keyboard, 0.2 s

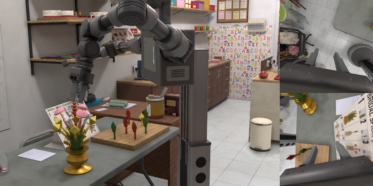R -407 466 2196, 3 90 -43, -95 16 28, 60. L -256 271 1289, -23 94 -23, 37 31 88, 51. Base. Camera 769, 0 19 98, 100 2 0

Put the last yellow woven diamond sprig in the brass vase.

R> r1 w1 L> w1 B 0 0 -7.0
